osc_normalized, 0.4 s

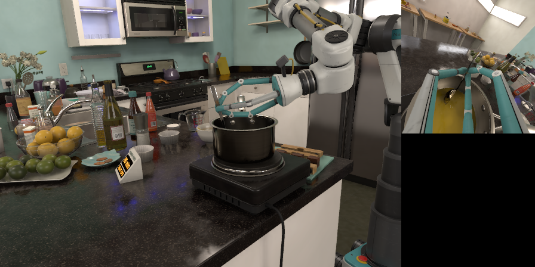R 746 -87 226, 81 -53 -25, -55 -84 -2, 0, tips 0 -8 198, 3 2 198, -3 2 199. Base. Camera 1134 529 371, -45 -85 -28, -87 48 -5

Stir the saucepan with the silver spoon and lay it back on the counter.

[-0.302, -0.022, -0.053, -0.018, 0.407, 0.016, 0.53, 0.000, 0.000, 0.000, 0.000, 0.000, 0.000, 0.000, 0.000, 0.000, 0.000, 0.000, 0.000]
